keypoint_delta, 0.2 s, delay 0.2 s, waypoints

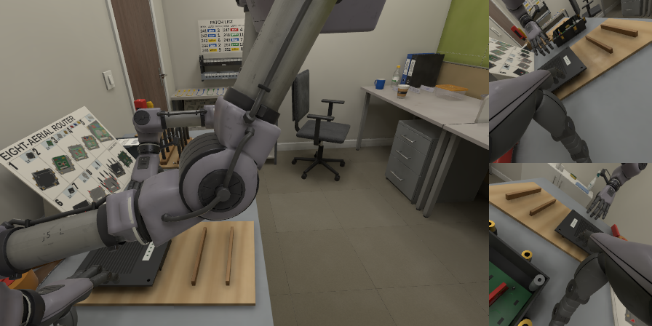R -285 463 653, 6 100 0, -2 0 -100, 96, tips 16 -38 107, 29 132 104, 5 134 105, -19 133 102, -45 125 81. L -291 464 263, 6 100 0, -1 0 -100, 96, tips 15 37 107, 29 -132 104, 5 -134 105, -19 -133 102, -45 -125 82. Base. Camera 1366, -2 47 88, 100 3 0

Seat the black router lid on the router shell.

R496528494501499500500499500t500500500m500500500r500500500l500500500 L495527494501501500499500500t500500500i500500500m500500500r500500500l500500500 B501500500
